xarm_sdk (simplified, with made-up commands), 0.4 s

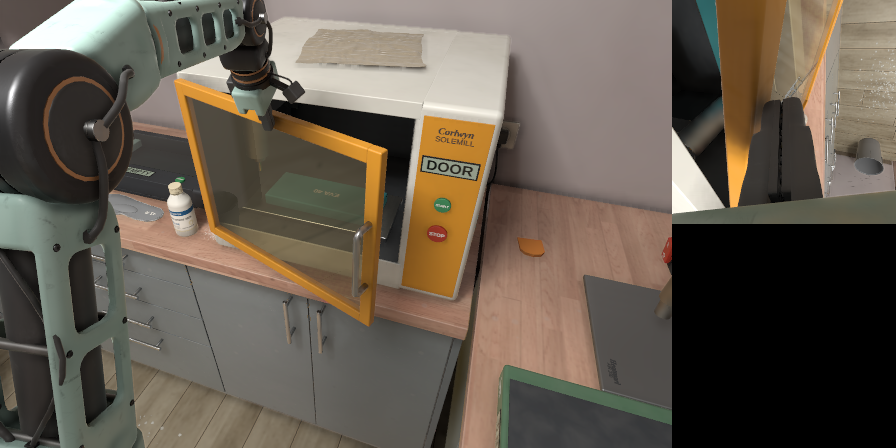R 649 9 485, 36 -3 -93, -93 7 -36, 0. Camera -43 -250 837, 77 15 -62, 19 -98 0
arm.set_servo_cartesian([648.5, 9.2, 485.2, -159.0, 0.0, -94.3])
arm.set_gripper_position(0)

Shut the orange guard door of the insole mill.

arm.set_servo_cartesian([674.2, -110.0, 485.1, -158.4, -0.2, -96.8])
